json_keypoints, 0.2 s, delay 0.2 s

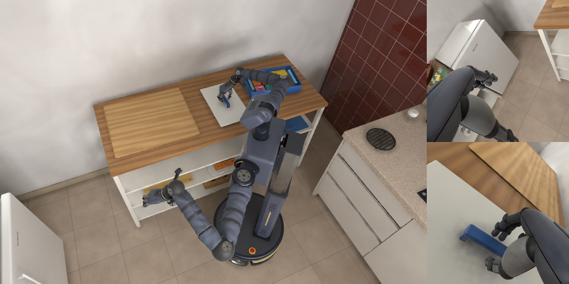R 393 -544 52, 0 0 -100, 74 67 0, 36, tips 15 22 124, 24 72 125, 6 73 125, -10 40 66, -22 39 59. L 418 414 242, 0 0 -100, -99 -15 0, 96, tips 15 12 123, 21 -106 124, 4 -106 125, -13 -107 122, -28 -104 102. Base. Camera -33 949 1572, 20 -58 -79, -94 -34 1
{"right": {"points": [393.4, -543.8, 171.7, 372.8, -562.4, 51.7, 413.9, -525.0, 51.7], "thumb": [14.8, 21.8, 124.1], "index": [24.1, 72.2, 125.0], "middle": [6.4, 72.5, 124.9], "ring": [-9.7, 39.9, 66.0], "little": [-21.6, 38.7, 59.5]}, "left": {"points": [417.6, 413.5, 362.3, 360.6, 405.0, 242.2, 475.3, 422.5, 242.5], "thumb": [15.0, 12.0, 123.1], "index": [21.1, -105.7, 124.2], "middle": [4.0, -106.2, 125.3], "ring": [-12.6, -106.9, 121.5], "little": [-28.2, -104.4, 102.2]}, "base": [0.0, 0.0, 0.000]}

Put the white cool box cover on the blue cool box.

{"right": {"points": [393.0, -542.9, 171.7, 379.1, -555.4, 51.7, 406.8, -530.1, 51.8], "thumb": [14.8, 33.8, 124.1], "index": [24.2, 61.2, 125.0], "middle": [6.3, 61.5, 124.9], "ring": [-9.7, 39.8, 65.9], "little": [-21.3, 38.6, 59.5]}, "left": {"points": [417.5, 413.4, 362.8, 360.5, 404.9, 242.6, 475.1, 422.4, 242.9]}, "base": [-0.3, 0.0, 0.000]}
